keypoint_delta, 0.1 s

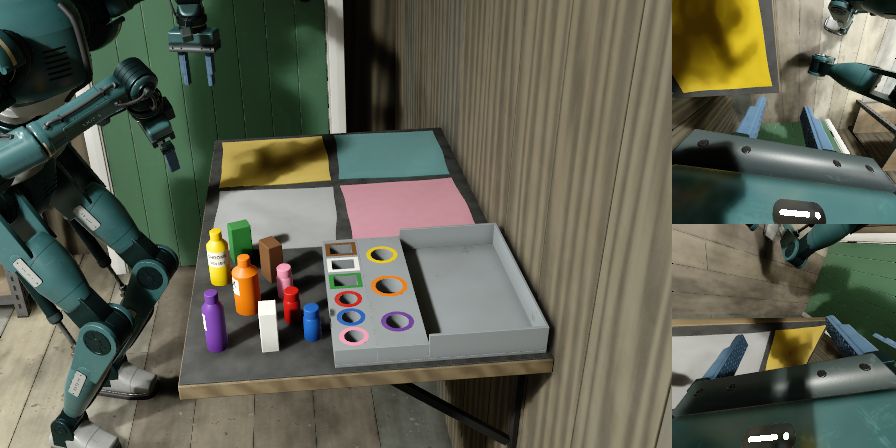R -375 634 1441, -1 85 53, -53 -46 72, 110. L -343 613 1766, 1 100 0, -98 1 21, 49. Base. Camera 1608, -2 50 87, 100 3 0

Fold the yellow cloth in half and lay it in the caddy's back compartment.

R508484558511497499467518472 L500500500500499500500499500
